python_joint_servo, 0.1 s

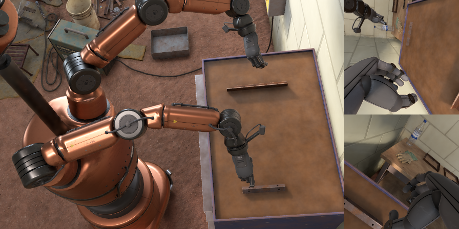R joints -45 96 -80 36 27 67 97, 660 50 159, 26 9 -96, 35 -94 1, 25, tips 13 14 91, 13 66 92, 5 37 62, -9 34 56. L joints 44 47 10 59 30 60 -140, 576 460 190, 51 8 -86, -26 96 -7, 26, tips 13 -20 104, 18 -58 106, 3 -59 106, -10 -59 102. Torso joints 296. Camera 736 -409 1518, -26 39 -88, 93 34 -13
right.servo_j([-0.790, 1.673, -1.391, 0.620, 0.470, 1.173, 1.702])
right.gripper.move(0.025)
right.move_thumb(0.013, 0.014, 0.091)
right.move_index(0.013, 0.066, 0.092)
right.move_middle(0.005, 0.037, 0.062)
right.move_ring(-0.009, 0.034, 0.056)
left.servo_j([0.762, 0.813, 0.183, 1.024, 0.531, 1.045, -2.452])
left.gripper.move(0.026)
left.move_thumb(0.013, -0.020, 0.104)
left.move_index(0.018, -0.058, 0.106)
left.move_middle(0.003, -0.059, 0.106)
left.move_ring(-0.010, -0.059, 0.102)
torso.move(0.296)

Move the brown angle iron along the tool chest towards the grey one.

right.servo_j([-0.786, 1.676, -1.391, 0.614, 0.470, 1.175, 1.704])
right.move_thumb(0.013, 0.013, 0.091)
right.move_index(0.013, 0.065, 0.092)
left.servo_j([0.763, 0.812, 0.184, 1.032, 0.532, 1.040, -2.455])
left.move_thumb(0.012, -0.020, 0.105)
